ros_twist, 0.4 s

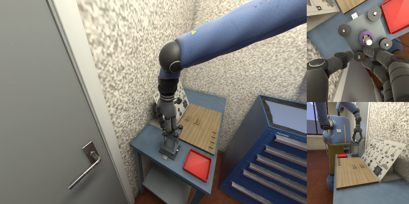R 542 38 194, 1 0 -100, -79 -62 -1, 19, tips 0 -21 177, 15 21 178, -15 20 178. Base. Camera 143 14 618, 81 17 -56, 20 -98 0

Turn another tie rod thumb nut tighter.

twist: {linear: {x: 0.000, y: 0.000, z: 0.000}, angular: {x: 0.00, y: 0.00, z: 0.00}}
gripper: {position: 0.000}
thumb: {thumb_x: 0.000, thumb_y: 0.055, thumb_z: -0.026}
index: {index_x: 0.000, index_y: -0.039, index_z: -0.015}
middle: {middle_x: 0.000, middle_y: -0.042, middle_z: -0.017}
cmd_vel: {linear: {x: 0.000, y: 0.000}, angular: {z: 0.000}}
